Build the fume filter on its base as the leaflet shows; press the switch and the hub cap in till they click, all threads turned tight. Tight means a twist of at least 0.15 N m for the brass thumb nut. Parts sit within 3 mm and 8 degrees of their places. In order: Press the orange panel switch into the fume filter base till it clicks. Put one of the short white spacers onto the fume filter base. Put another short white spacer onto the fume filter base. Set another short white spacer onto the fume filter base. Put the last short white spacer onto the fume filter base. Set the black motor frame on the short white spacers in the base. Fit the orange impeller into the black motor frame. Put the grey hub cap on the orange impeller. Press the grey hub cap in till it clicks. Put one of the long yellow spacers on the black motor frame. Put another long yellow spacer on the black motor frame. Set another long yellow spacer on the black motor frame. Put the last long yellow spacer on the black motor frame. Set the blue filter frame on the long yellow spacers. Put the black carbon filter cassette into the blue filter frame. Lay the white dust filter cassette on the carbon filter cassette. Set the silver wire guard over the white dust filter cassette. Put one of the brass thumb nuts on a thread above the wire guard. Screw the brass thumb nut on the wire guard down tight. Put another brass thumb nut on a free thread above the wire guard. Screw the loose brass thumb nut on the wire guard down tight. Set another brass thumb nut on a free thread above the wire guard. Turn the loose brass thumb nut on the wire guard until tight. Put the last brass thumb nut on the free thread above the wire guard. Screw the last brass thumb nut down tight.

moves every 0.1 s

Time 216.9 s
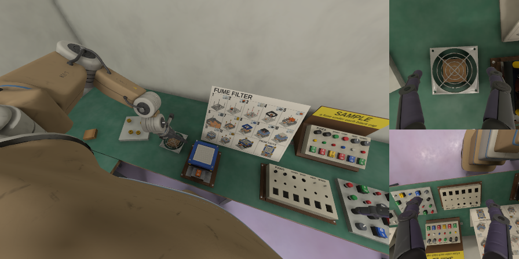C554 R610583246500600500412500547126t500426646i500574647e627503196 L470646341513594532593500463126t500575646i500426647e420546337 E528555

L501498498
hold
hold
hold
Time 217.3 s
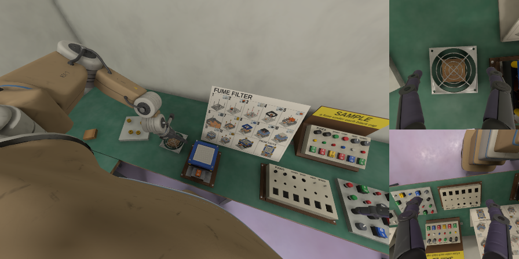C554 R609583246500600500412500547126t500426646i500574647e627503196 L471646341513594532593500463126t500575646i500426647e421546337 E528555

L499507499
L498515499
L498518499
L498515499499500500500t500494500i500506500
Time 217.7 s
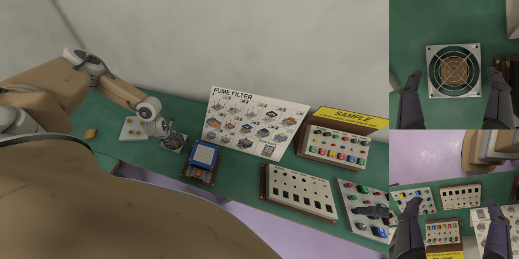C554 R610583246500600500412500547126t500426646i500574647e627503196 L471651341513594532593500463126t500575646i500426647e421550337 E528555

L499511499t500492501i500504501
L500507499t500493502i500511503
L500503499t500497499i500503499
Lt500499499
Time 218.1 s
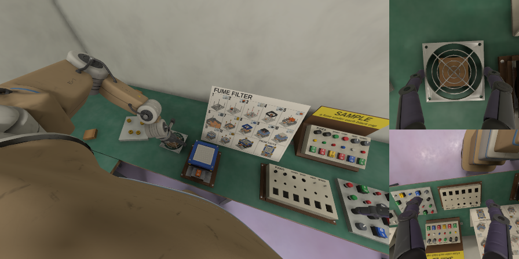C554 R610583246500600500412500547126t500426646i500574647e627503196 L471655341513594531593500463118t500567646i500433647e421552336 E528555

Lt500498501i500504501
Lt500490504i500516505
Lt500482504i500528505
hold
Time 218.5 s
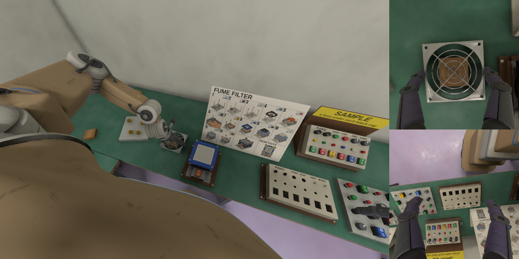C554 R610583246500600500412500547126t500426646i500574647e627503196 L470655341513594531593500463114t500566648i500435648e421552336 E528555

Lt500481502i500528503
hold
hold
hold
L499500499
L498500500
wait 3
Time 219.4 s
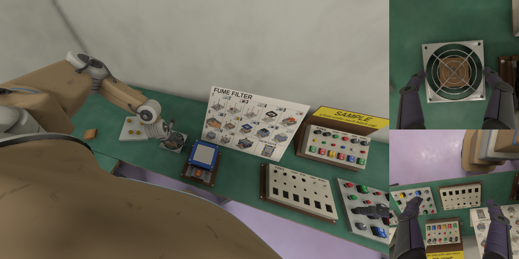C554 R610583246500600500412500547126t500426646i500574647e627503196 L470655341513594531593500463113t500566647i500435648e421552336 E528555

L499493499
L500485499
L505473497
L510465492500499500500
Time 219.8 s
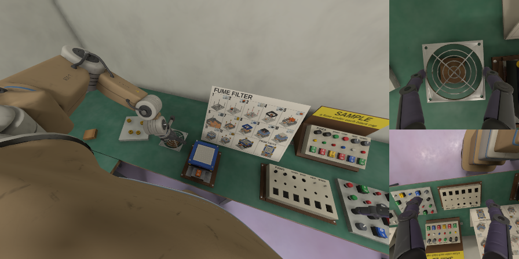C554 R610583246500600500412500547126t500426646i500574647e627503196 L472648340513594531593500463113t500565647i500435648e421549337 E528555

L521461485
L533463478
L544469472500499501500e575480506
L552475466e593474496
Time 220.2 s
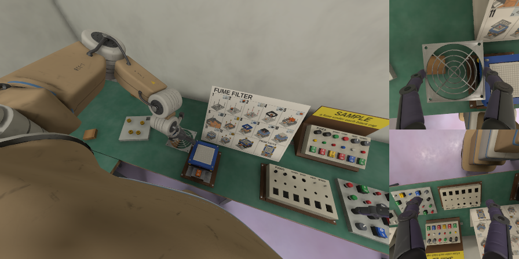C554 R610583246500600500412500547126t500426646i500574647e627503196 L483635333513594531593499464113t500565647i500435648e439541340 E528555

L553481464500499501500e592473485
L550486466e579476477
L541492471500499500500e560484475
L532497477500499500500e545489476
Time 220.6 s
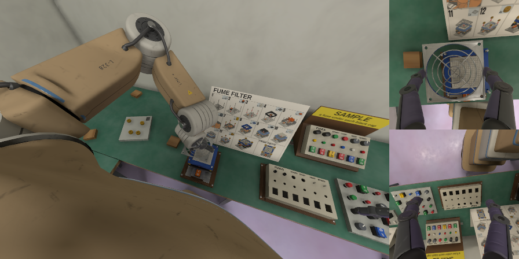C554 R609584246500600500412500547126t500426646i500574647e627503196 L505630318511594532594501465113t500565647i500435648e471532332 E528555

L521502484e529497483
L513506490e515504490
L505508495
L501507498
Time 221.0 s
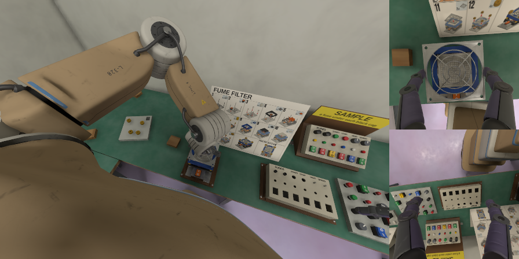C554 R609583246500600500412500547126t500426646i500574647e627503196 L510632315511594532594501466113t500565647i500435648e480532327 E528555

L499502499
L499500499
hold
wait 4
L498500500
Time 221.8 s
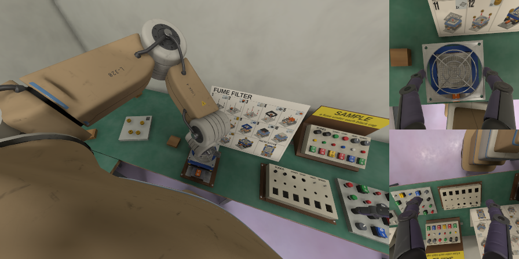C554 R609583246500600500412500547126t500426646i500574647e627503196 L510633315511594532594500465113t500565647i500435648e480533327 E528555

L498502500500499499500
L498504499
L498505499
L498504499
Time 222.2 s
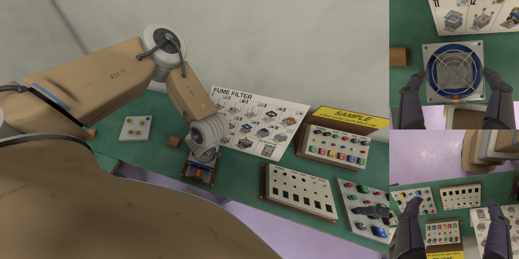C554 R609583246500600500412500547126t500426646i500574647e627503196 L510635315512594532594500466113t500565647i500435648e480535327 E528555

L498504500
L498504500
L499505500
L499503499
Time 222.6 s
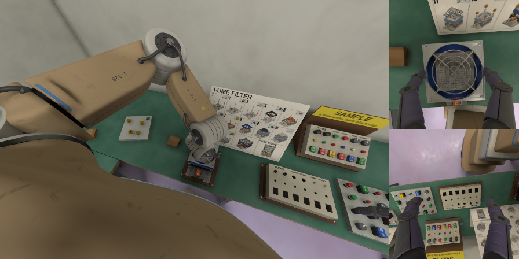C554 R609583246500600500412500547126t500426646i500574647e627503196 L510637315512594532594500466113t500565647i500435648e480537327 E528555

L499501499
hold
hold
hold
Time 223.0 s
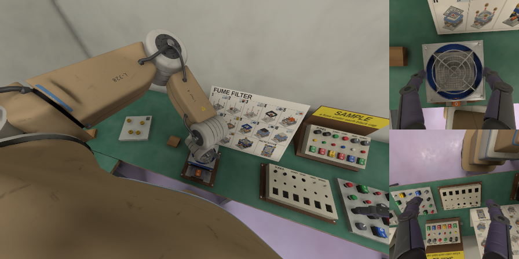C554 R609583246500600500412500547126t500426646i500574647e627503196 L510638315512594532594500466113t500565647i500435648e480537327 E528555

L498501500t500491502i500514503
L498502500t500501500i500500501
Lt500502500i500498500
L499500499t500504500i500497500
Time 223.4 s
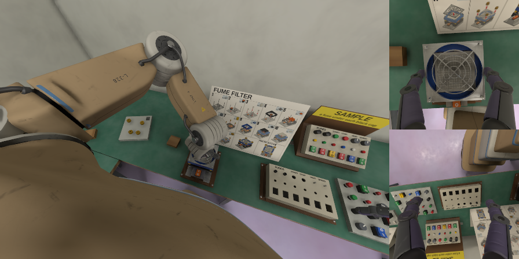C554 R609583246500600500412500547126t500426646i500574647e627503196 L510639315512594532594500466119t500568647i500433648e480538327 E528555

L499499499t500507500i500496500
Lt500506499i500495499
hold
Li500497499
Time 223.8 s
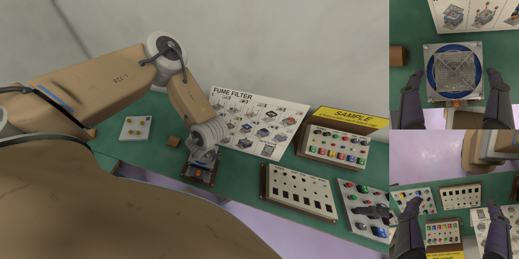C554 R609583246500600500412500547126t500426646i500574647e627503196 L510639315512594532594500466126t500575646i500428648e480538327 E528555

L498496500i500498499
L498492500
L493487503500498500500
L485483507498494499500
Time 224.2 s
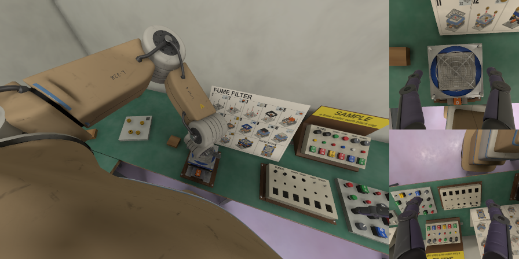C554 R609583246500600500412500547126t500426646i500574647e627503196 L508636316511594532595499468126t500575646i500427647e479536327 E528555

L473484513497489497500t500488500i500511500
L460488521495483496500
L450494527494479495500t500489499i500510499
L442499531493476495500t500493499i500509499
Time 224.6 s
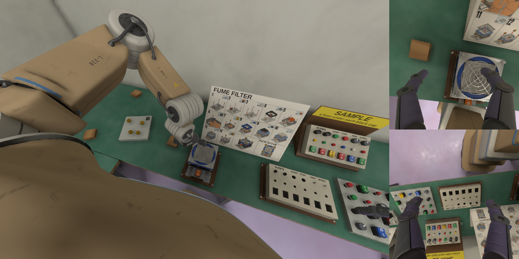C554 R609583246500600500412500547126t500426646i500574647e627503196 L495632323510595528599493488108t500562646i500438647e461532337 E528555

L438502533492474495500t500494500i500510499e407504516
L437503534492473495500t500494500i500511500e402506504
L438504534493473496500t500494500i500512500e408511490
L437504534493473497500t500493500i500513500e417511480
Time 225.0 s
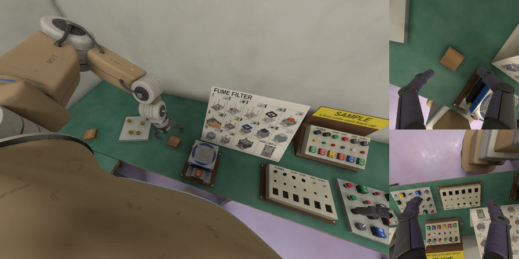C554 R610584245500600500412500547126t500426646i500574647e627504196 L467634339507598519594487532084t500553646i500453647e423535339 E528555

L436504534494472497500t500493500i500512500e431506474
L437504534494473498500t500492500i500512500
L438504534494473498500t500492500i500512500
L438503534494472498500t500492500i500512500
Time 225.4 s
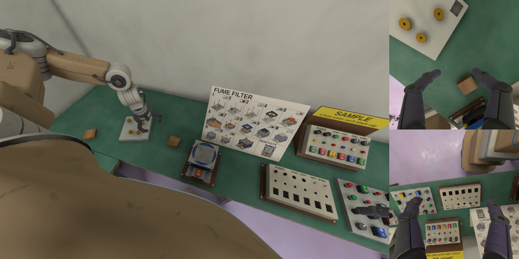C554 R610583246500600500412500547126t500426646i500574647e627503196 L441636353505599512574488566059t500543646i500467647e398536328 E528555

L438503534494472499500t500492500i500505500
L439503533495473500500t500488500i500505500
L441503532495474501500t500488500i500504500
L444504530496475501500t500496500i500501500
